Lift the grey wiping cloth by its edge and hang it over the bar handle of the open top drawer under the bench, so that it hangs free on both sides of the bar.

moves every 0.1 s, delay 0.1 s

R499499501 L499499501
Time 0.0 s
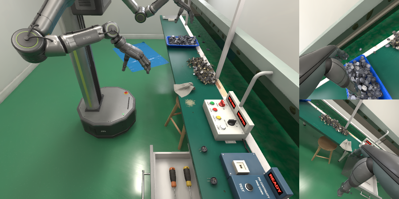C541 R483622461500600500600500501114t518487647i525624648m505625649r485625645l467623622e384569413 L579608638500600500400500499114t518513647i525376648m505376649r485375645l467377622e484600656

R509502501500498500500t500503501i500496501m500496500r500496500l500497501
R526506501500495500500t500507501i500493501m500493500r500493500l500495503
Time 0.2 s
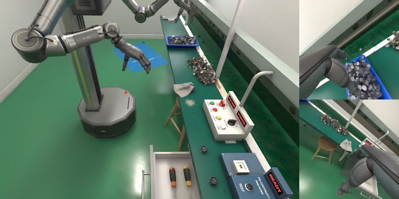C541 R483622461500600500600500501114t518487647i525624649m505624649r485625645l467623623e384569413 L579608638500600500400500499114t518513647i525376648m505376649r485375645l467377622e484600656

R544512500500492500500t500510501i500491500m500490500r500491500l500493503
R557515500500489500500t500510500i500491500m500490500r500490500l500494503
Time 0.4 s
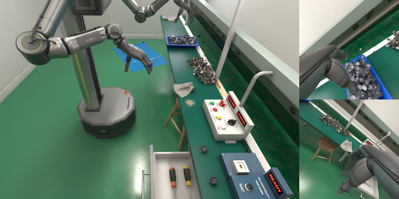C541 R487623461500600500600500504107t518493648i525617650m505619649r485619645l467619624e386572414 L578608638500600500400500499114t518513647i525376648m505376649r485375645l467377622e484600656

R563517500500488500500t500510500i500491500m500490500r500490500l500495502
R566517501500487499500t500510500i500490500m500490500r500490500l501495502
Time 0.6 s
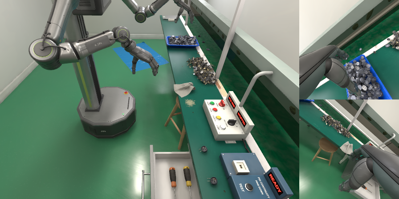C541 R497626461499600500599501511094t518500648i525611649m505612649r485612645l467615626e394580417 L579608638500600500400500499114t518513647i525376648m505376649r485375645l467377622e484600656

R566517501500487499500t500511500i500490500m500489500r500490500l501493503
R565517501500487499500t500511500i500490500m500489500r500489500l500491503
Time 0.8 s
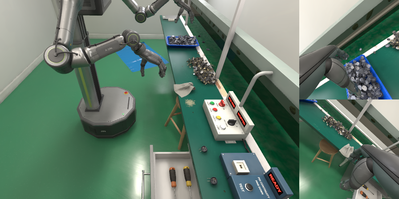C541 R509630460499600500598501518081t518506648i525604649m505605649r485606645l467611628e403587421 L579608638500600500400500499114t518513647i525376648m505376649r485375645l467377622e484600656

R565517501500487499500t500510500i500490500m500489500r500489500l500490502
R565518501500487499500t500509500i500489500m500490500r500489500l500490500
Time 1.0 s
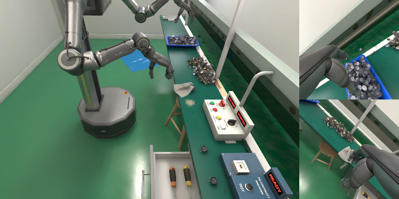C541 R523634460499600500596501528064t518515648i525596649m505596649r485597645l467603630e419596428 L579608638500600500400500499114t518513647i525376648m505376649r485375645l467377622e484600656

R565519501500487499500t500509500i500489500m500490500r500490500l500491499
R565520501499487499500t500509500i500495500m500495500r500495500l500490500
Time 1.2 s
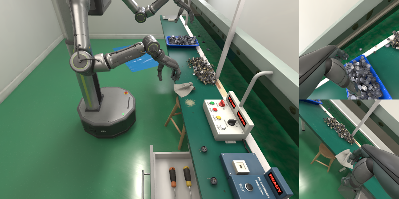C541 R531636460499600501594501533054t518519648i525591650m505591649r485591645l467597630e424597430 L579608638500600500400500499114t518513647i525376648m505376649r485375645l467377622e484600656

R564522501499488499500t500502500i500496500m500495500r500495500l500495500
R563524500499488499500t500503500r500497500l500495500
